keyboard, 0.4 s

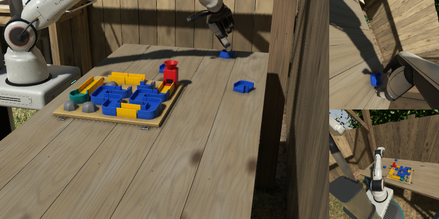R 257 494 1728, 46 89 4, -9 0 100, 36, tips 21 27 176, 21 107 178, 9 62 105, -14 57 94, -31 56 84. Base. Camera 545, 0 42 91, 100 1 0

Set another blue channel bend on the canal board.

> f17 z3
